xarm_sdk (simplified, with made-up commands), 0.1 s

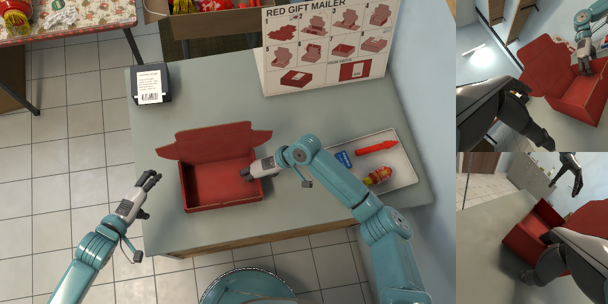R 491 -98 823, 0 0 -100, 7 100 0, 50, tips 15 20 124, 21 83 126, 4 86 125. L 466 222 937, 28 -32 -91, -81 42 -40, 96, tips 15 12 123, 22 -106 124, 4 -106 125. Base. Camera 235 53 1952, 30 -6 -95, -18 -98 0
right.set_servo_cartesian([490.6, -98.1, 822.7, -180.0, 0.3, 176.0])
right.set_gripper_position(441)
right.move_thumb(14.8, 19.6, 123.9)
right.move_index(20.9, 83.4, 125.5)
right.move_middle(3.8, 85.6, 125.0)
left.set_servo_cartesian([466.2, 222.5, 937.1, -156.2, -8.1, -120.8])
left.set_gripper_position(850)
left.move_thumb(15.0, 12.3, 122.9)
left.move_index(21.5, -106.0, 123.8)
left.move_middle(4.0, -106.4, 125.5)
base.move(0.0, 0.0, 0.0)

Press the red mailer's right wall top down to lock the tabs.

right.set_gripper_position(417)
right.move_thumb(14.9, 19.1, 123.7)
right.move_index(20.9, 79.4, 125.5)
right.move_middle(3.8, 81.6, 125.0)
left.move_thumb(14.9, 12.3, 122.9)
left.move_index(21.5, -106.5, 124.3)
left.move_middle(4.6, -105.7, 125.5)
base.move(-0.3, 0.1, 0.0)
